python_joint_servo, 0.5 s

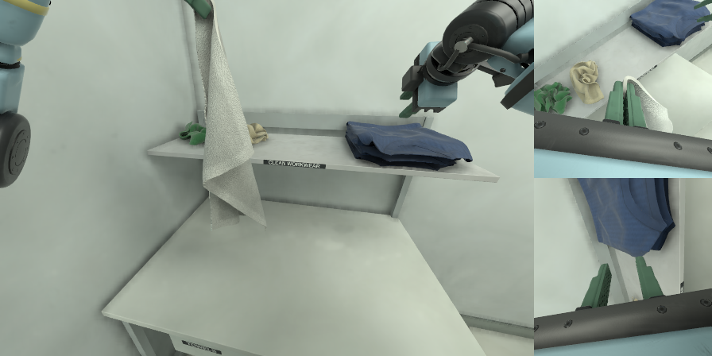R joints 132 28 -83 71 -114 75 -45, 680 -205 1400, 84 -2 -54, -54 1 -84, 35. L joints 132 31 -43 78 76 -98 -9, 512 203 1555, 78 -38 -50, -60 -67 -43, 3. Torso joints 486. Base. Head 12 26. Camera 145 18 1440, 88 18 -43, 20 -98 0
right.servo_j([2.303, 0.497, -1.445, 1.238, -1.988, 1.312, -0.787])
right.gripper.move(0.035)
left.servo_j([2.312, 0.540, -0.755, 1.355, 1.322, -1.719, -0.151])
left.gripper.move(0.003)
torso.move(0.486)
base.move(0.000, 0.000, 0.000)
head.move(0.202, 0.450)

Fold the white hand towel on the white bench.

left.servo_j([2.312, 0.540, -0.756, 1.357, 1.321, -1.718, -0.151])
left.gripper.move(0.000)
head.move(0.203, 0.449)
